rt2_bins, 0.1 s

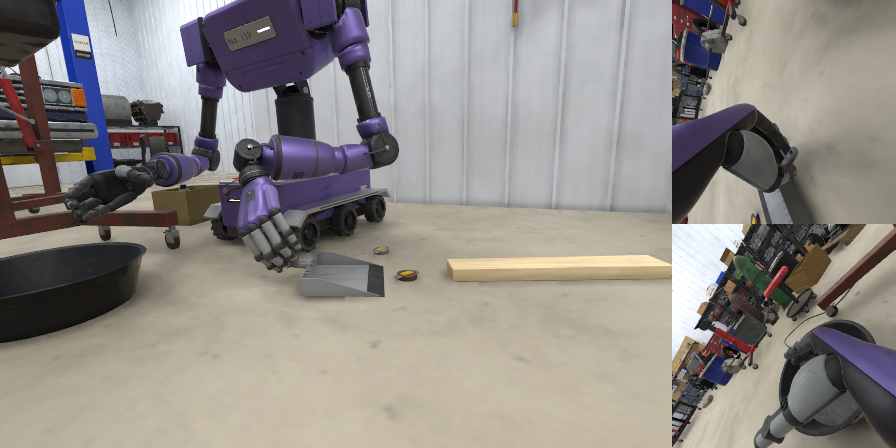R 784 -61 301, 34 93 -10, 92 -36 -18, 168, tips 26 -19 216, 37 182 218, 7 183 219, -22 184 213, -49 181 180. L 544 380 67, -35 32 -88, -87 -46 18, 16, tips 27 -61 216, 37 -105 219, 8 -102 219, -21 -99 213, -49 -104 191. Camera 1253 1109 371, -79 -58 -20, -58 81 -6

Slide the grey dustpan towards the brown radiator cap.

0 128 128 128 128 128 128 0 128 128 128 128 128 128 128 128 128 128 128 128 128 128 128 126 128 126 128 128 128 252 128 137 132 128 123 130 128 124 130 128 128 128 128 128 128
